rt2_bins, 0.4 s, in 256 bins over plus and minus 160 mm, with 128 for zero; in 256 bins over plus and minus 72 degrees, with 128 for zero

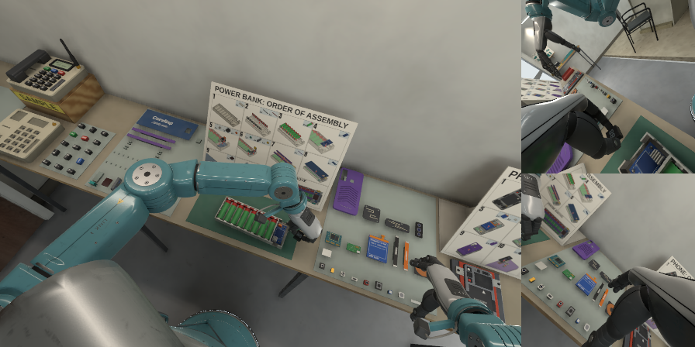R 400 -430 1006, 0 0 -100, 100 0 0, 96, tips 15 -12 123, 21 106 124, 4 106 125. L 463 -155 917, 4 8 -100, 21 97 9, 7, tips 15 -33 124, 16 -65 125, 7 -45 65. Base. Camera 202 -95 1620, 50 13 -86, 33 -94 5

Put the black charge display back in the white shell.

0 128 128 128 128 128 128 0 128 128 128 128 128 128 128 128 128 127 162 126 145 121 143 255 128 128 128 128 128 128 128 128 128 128 128 128
